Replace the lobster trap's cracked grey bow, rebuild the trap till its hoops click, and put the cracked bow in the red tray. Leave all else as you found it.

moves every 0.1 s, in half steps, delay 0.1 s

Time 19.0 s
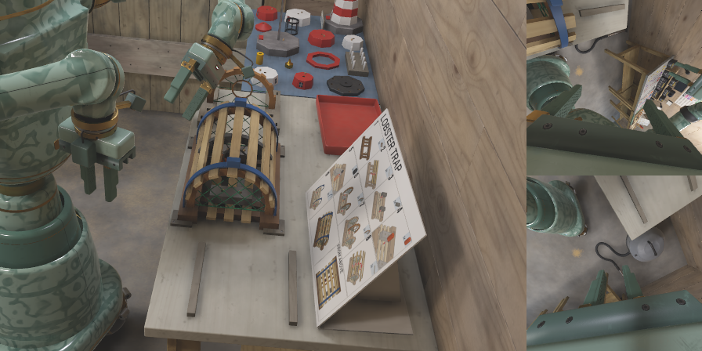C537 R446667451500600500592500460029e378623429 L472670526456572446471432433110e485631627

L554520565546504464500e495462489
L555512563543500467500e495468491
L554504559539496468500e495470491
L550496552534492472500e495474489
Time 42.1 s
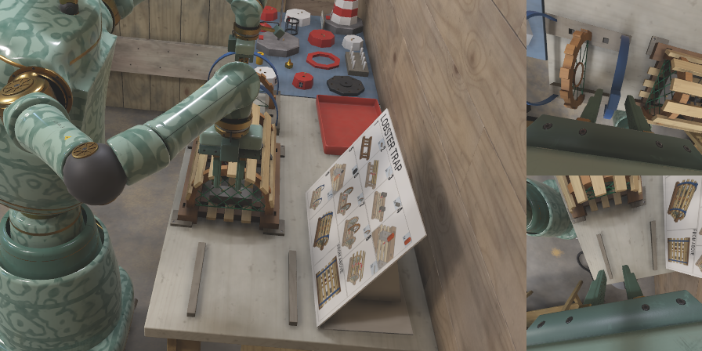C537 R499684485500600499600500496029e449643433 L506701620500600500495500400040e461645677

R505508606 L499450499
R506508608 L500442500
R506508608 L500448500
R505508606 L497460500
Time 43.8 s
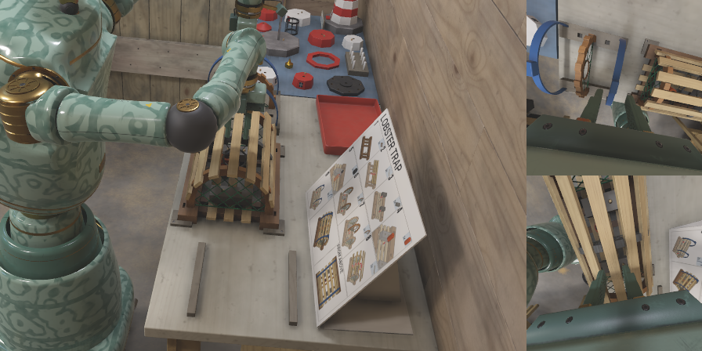C537 R503697545500600499600500496029e481648477 L506687620500600500495500400040e460639676

R499526499e501526496
R497548497503500500500
R497542497
R499520499
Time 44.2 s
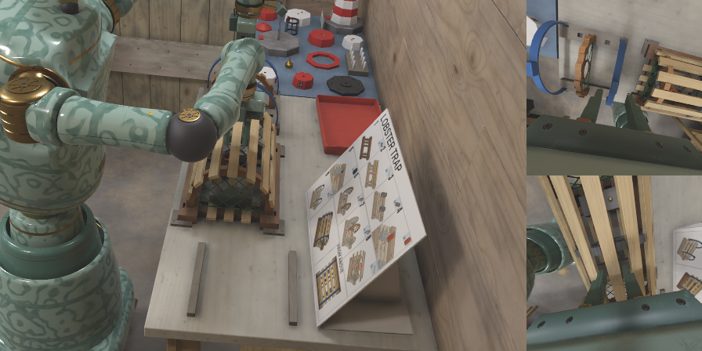C537 R503703545500600501600500496029e481652476 L506687620500600500495500400040e460639676

R499506501
hold
hold
R499498499500500500471
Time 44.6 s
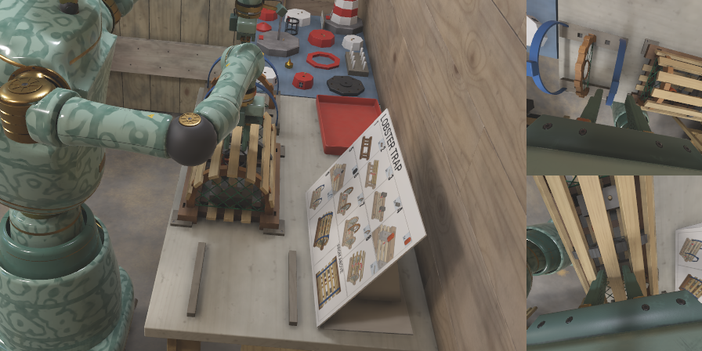C537 R503704545500600501600500496029e481654476 L506687620500600500495500400040e460639676

hold
hold
R499500501
R499492501
R500480500
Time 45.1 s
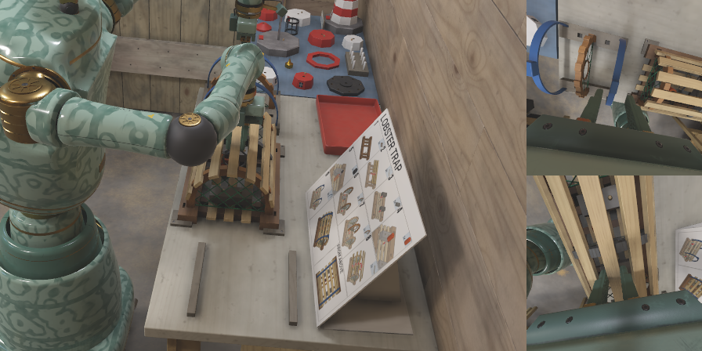C537 R503704545500600501600500496021e481654476 L506687620500600500495500400040e460639676

R500462500
R497450500
R497446500
R500454500
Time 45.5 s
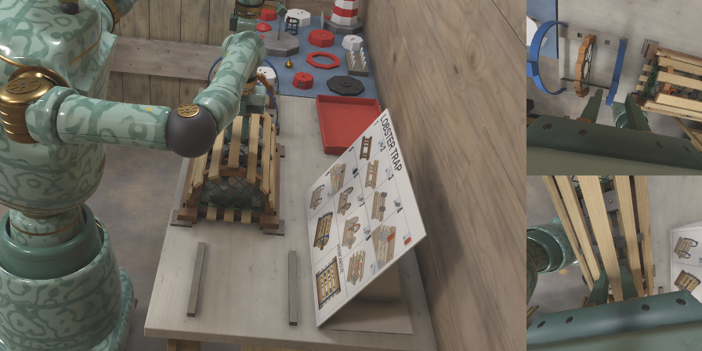C537 R503696545500600501600500496021e481650476 L506687620500600500495500400040e460639676

R500468500
R500484500
hold
hold
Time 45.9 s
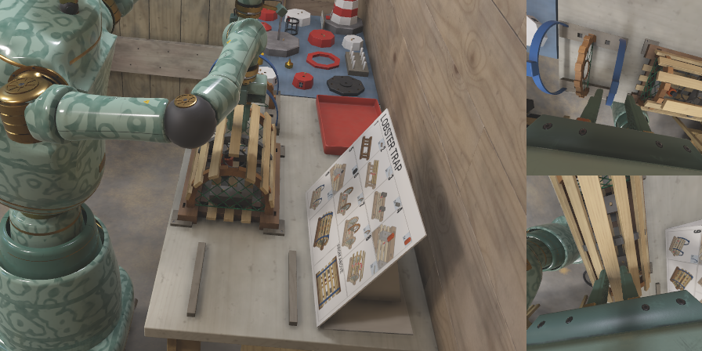C537 R503691545500600501600500496021e480645477 L506687620500600500495500400040e460639676

hold
R495500480500510500500
R494502459500520500500
R491502442500530500500
R490502432499534501500
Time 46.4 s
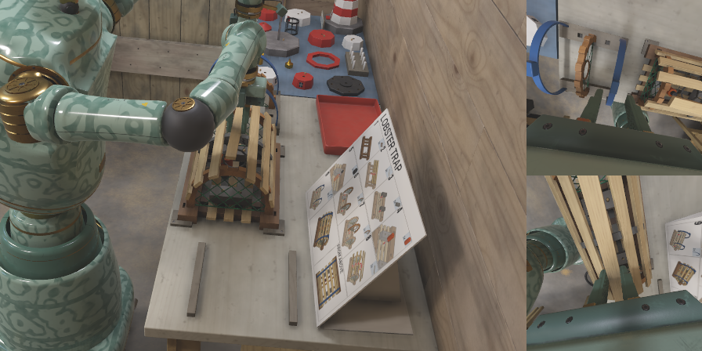C537 R503691541500600501599500489021e479646473 L506687620500600500495500400040e460639676

R490502429499538501500
R490504429500538500500
R489504428500538500500e470518440
R489502428499536501500
